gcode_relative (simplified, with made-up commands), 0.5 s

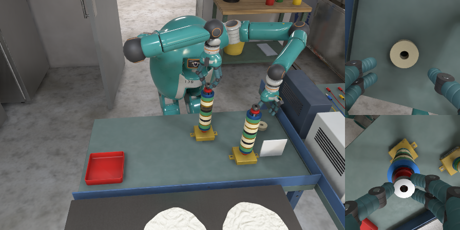R 412 -73 301, 0 -1 -100, 77 64 0, 20, tips 0 -19 145, 12 18 147, -12 18 146. L 461 229 84, 0 0 -100, 1 -100 0, 68, tips 0 43 145, 12 -42 147, -12 -42 147. Base. Camera 1254 -534 913, -73 26 -64, 34 94 -1

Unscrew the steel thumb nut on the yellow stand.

T1 G91 G1 X0.6 Y0.3 Z0.2 A0.0 B-0.1 C0.7 S22.6
T1 M100 (thumb) 0.0 -19.3 7.7
T1 M100 (index) 0.0 17.3 5.8
T1 M100 (middle) 0.0 16.2 5.6
T2 G91 G1 X0.0 Y0.0 Z0.0 A0.0 B0.0 C0.0 S67.9
